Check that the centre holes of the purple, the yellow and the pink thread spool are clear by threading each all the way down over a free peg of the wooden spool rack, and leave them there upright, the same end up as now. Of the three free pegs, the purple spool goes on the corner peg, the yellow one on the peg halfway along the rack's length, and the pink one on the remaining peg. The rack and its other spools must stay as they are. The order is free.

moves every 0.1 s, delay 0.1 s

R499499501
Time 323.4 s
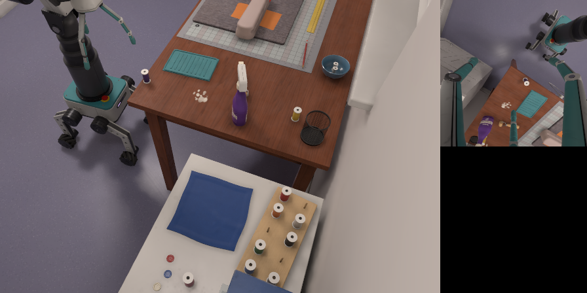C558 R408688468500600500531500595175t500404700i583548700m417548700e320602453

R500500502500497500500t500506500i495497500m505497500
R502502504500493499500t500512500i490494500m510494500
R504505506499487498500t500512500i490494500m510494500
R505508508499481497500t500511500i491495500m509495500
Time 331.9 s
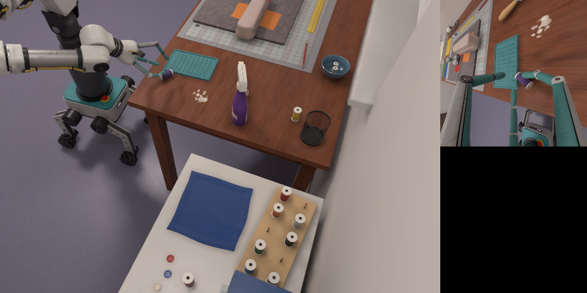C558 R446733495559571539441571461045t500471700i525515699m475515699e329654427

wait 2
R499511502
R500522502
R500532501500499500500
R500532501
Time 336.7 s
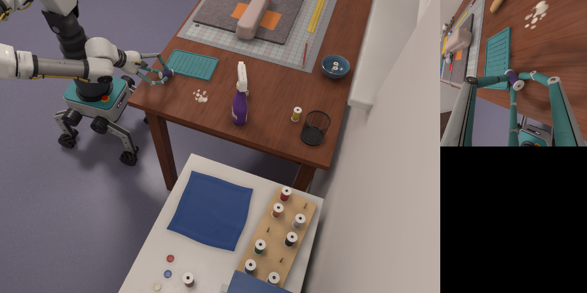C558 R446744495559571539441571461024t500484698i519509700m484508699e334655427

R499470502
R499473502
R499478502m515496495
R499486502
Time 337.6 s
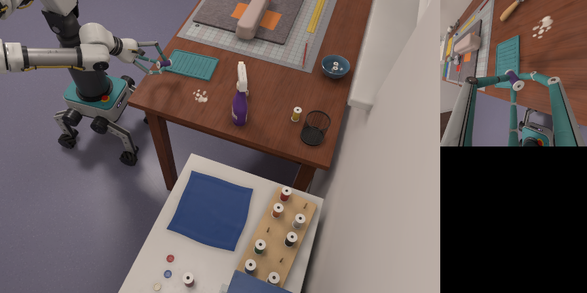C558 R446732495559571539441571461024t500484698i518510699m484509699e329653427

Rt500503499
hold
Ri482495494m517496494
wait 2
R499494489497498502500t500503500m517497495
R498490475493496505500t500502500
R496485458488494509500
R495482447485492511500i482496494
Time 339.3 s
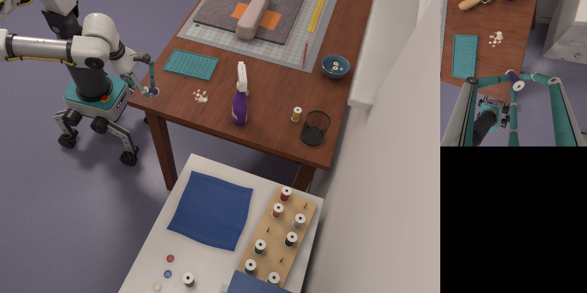C558 R441721450526595515438529427023t500485698i518511699m484509699e333642430

R495481439482492514500m522496493e526479510
R495481440482491514500
R495482440482491513500t500504499
R494482441482491513500
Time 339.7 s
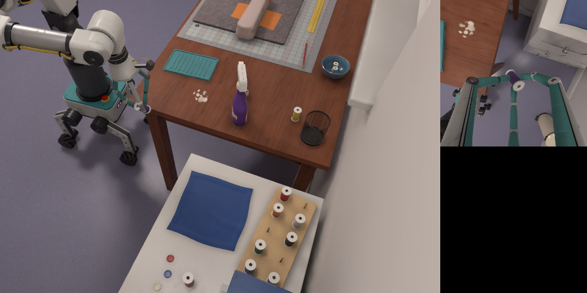C558 R438715427510599498444504417024t500485699i518511699m484510699e341634433

R494484450485493511500i478495493
R496487462488494508500t500503499i480495494m519495494
R497492477492496505500t500502499i482496494m517496494
R498496490t500501500i484496495m515497495
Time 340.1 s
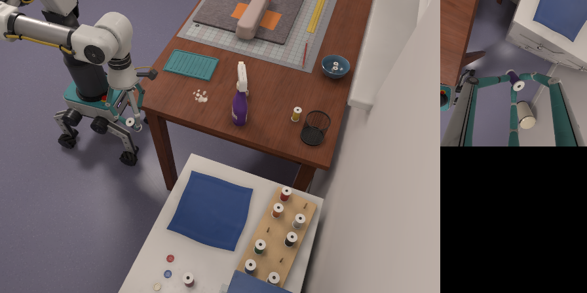C558 R435710408498598481453482414024t500485699i518511699m484510699e348628436

Rt500501500m516496495
Ri481495494m518495494
hold
hold
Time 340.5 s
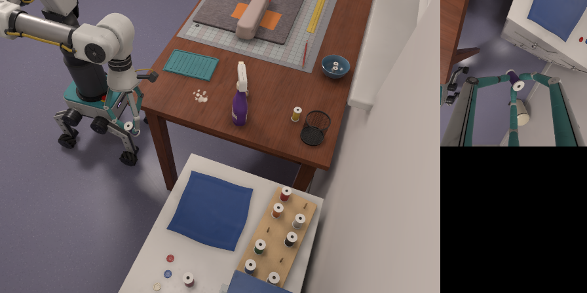C558 R435709405496597477455478414024t500484699i518511699m484509699e349627437

Ri482495494 B500498501
B501494505
B502487510
B503479516
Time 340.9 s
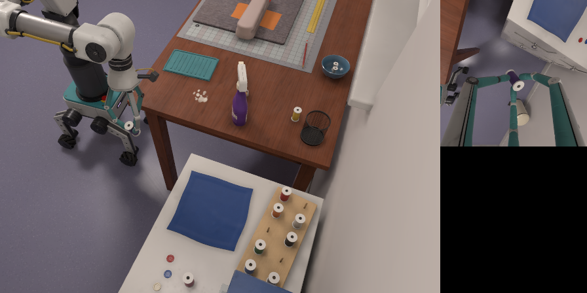C558 R435709405496597477455478413024t500484699i518511699m484509699e350627436

B503472521
B504465526
B506460531
B507454536
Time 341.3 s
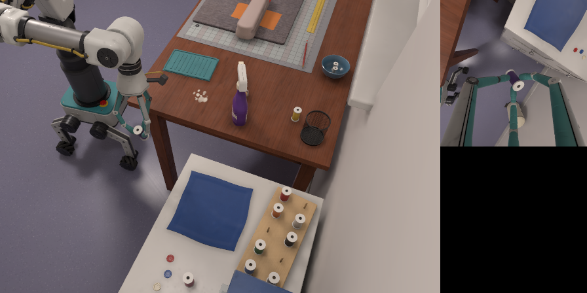C558 R443709400498597477460478411024t500484699i518511699m484509699e356628426

B508450540
B509445543
B510441546
B510438549
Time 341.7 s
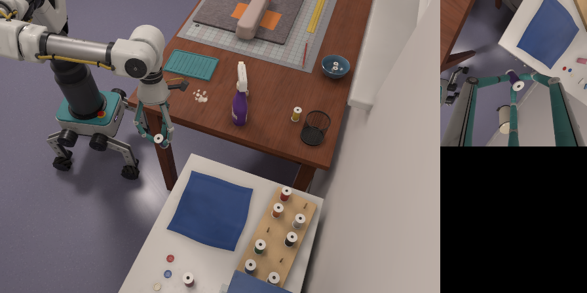C558 R460709393500597477471478407024t500484699i518511699m484509699e370628409

B511435550
B511434551
B511433552
B511433553
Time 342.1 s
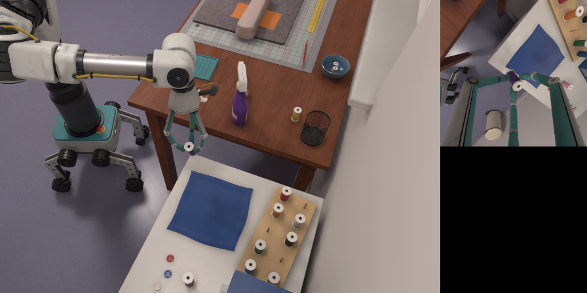C558 R482709386504597477485478404024t500484699i518511699m484509699e391628389

B511433552
B511435551
B511437549
B510440547
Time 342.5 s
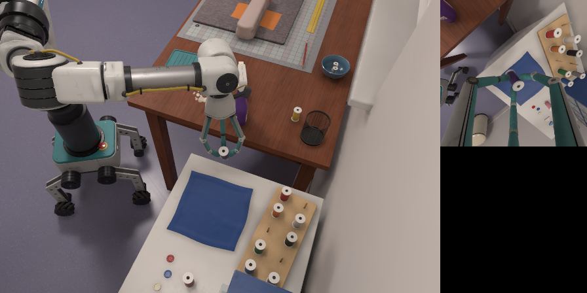C558 R506710383507597478500478402024t500484699i518511699m484509699e415627372

B509444544
B508448541
B507453537
B506458532
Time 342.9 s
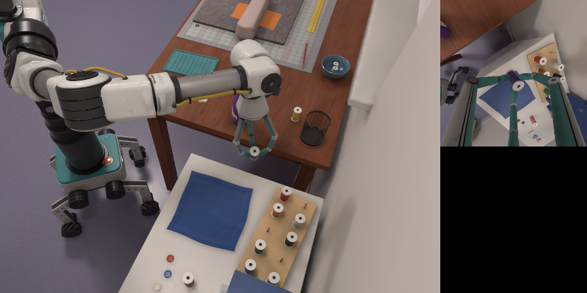C558 R527710383510597479513478403024t500484699i518511699m484509699e438627361

B505464527
B504471523
B503478518
B502485512
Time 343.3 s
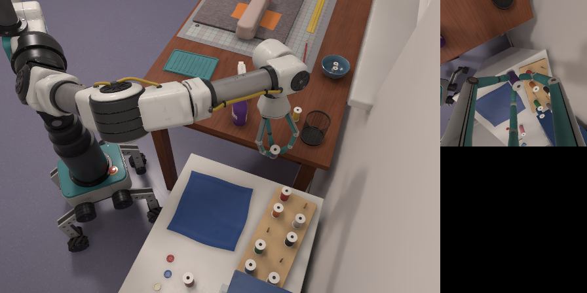C558 R540710384512597480521478405024t500484699i518511699m484509699e454627355

B501492506
hold
hold
hold
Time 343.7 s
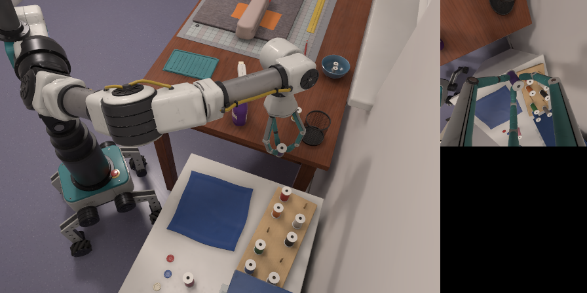C558 R543709385512597480523478405024t500484699i518511699m484509699e458627354

hold
hold
R506499489496498500500
R513499479492497499500
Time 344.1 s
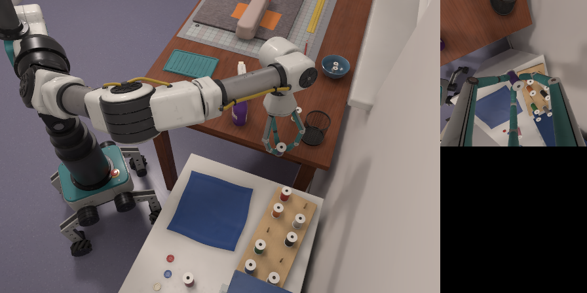C558 R543709386512597480523478405024t500484699i518511699m484509699e458627353

R522500466487495499500
R527501457483493498500
R530503452481492498500
R530505453480492498500m519495493
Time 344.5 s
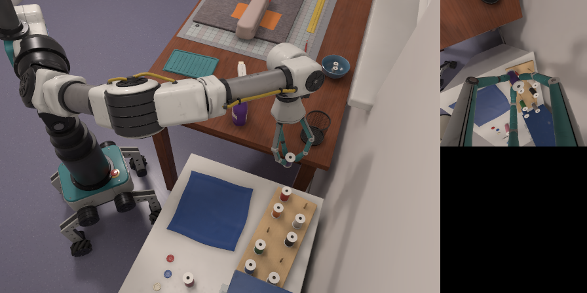C558 R550710375514594469528467410024t500484699i518511699m484509699e460627357

R524510463484494499500
R516514475489496499500t500504499i480494494m520495493
R507512487494497499500t500505498i478493493m521495493
Rt500501499i483496495m516497495
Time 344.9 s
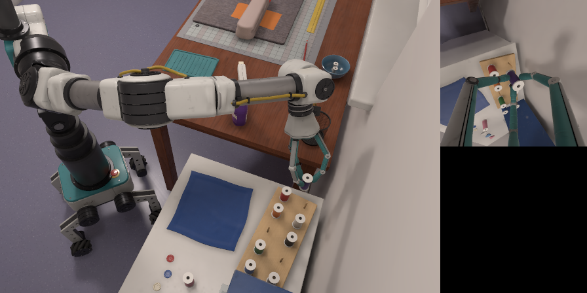C558 R559713360518587453534450420024t500484699i518510699m484509699e464628362

Ri485497496
R498498501500500499500t500501500i484496495
Ri482495494m518496494
hold
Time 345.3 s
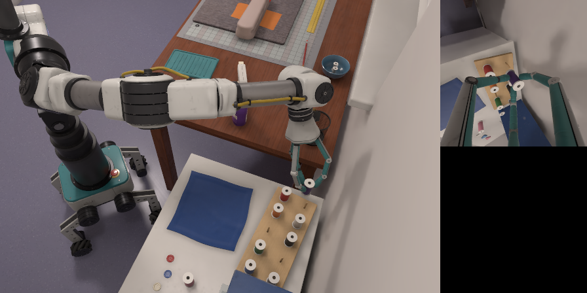C558 R560715359519585451535448422024t500483698i518510699m484509699e465629362

hold
Ri482496495m517496495
hold
hold
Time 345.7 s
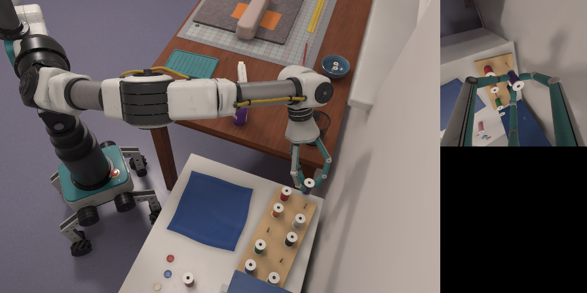C558 R560715359519585452534448422024t500483699i518510699m484509699e464628362

Rm518496494
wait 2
R502506494501500501500
R506514488502500502500
R508523485503500502500
R507525488503500502500
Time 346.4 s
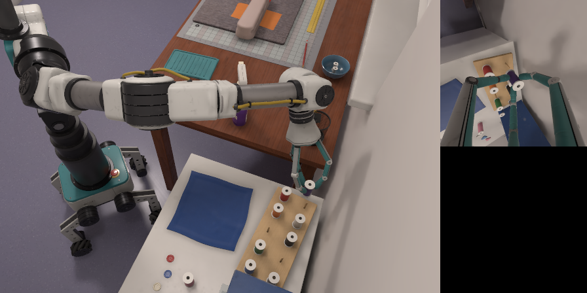C558 R561716357518586452535449421024t500483699i518510699m484509699e465630362

R503518493
hold
hold
hold
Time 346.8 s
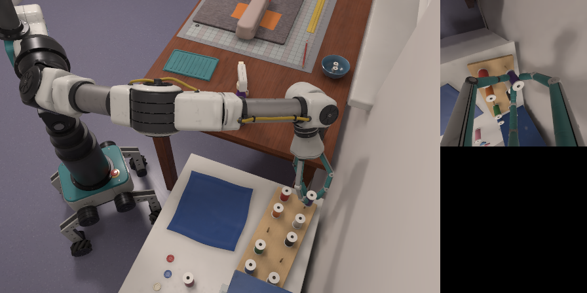C558 R563724354516588455536452420024t500483699i518510699m484509699e467635362

hold
R498500500
R498503501
R498505501
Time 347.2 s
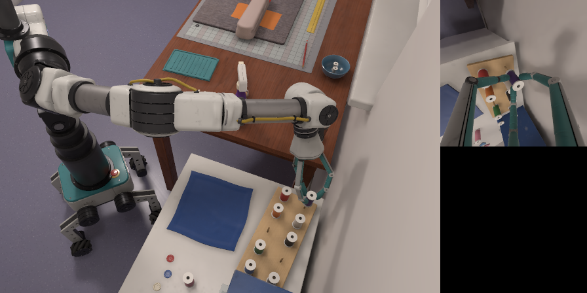C558 R563724354517588455536452420024t500483699i518510699m484509699e467635362

R498506501e504510500
R498505501e504511499
R498506500e504511499
R498506500e504509501
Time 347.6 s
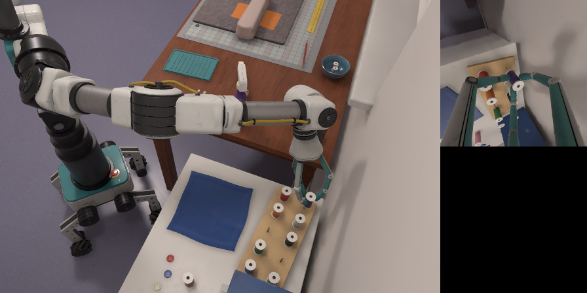C558 R563727354517588455536452420024t500483699i518510699m484509699e468636362

R499505500
R499505501
R498505501
R498506500
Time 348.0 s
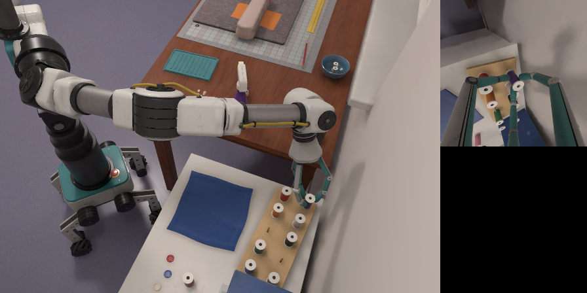C558 R563729354517588455536452420024t500483699i518510699m484509699e468637361

R498506500
R498506500
R498505501
R498505501
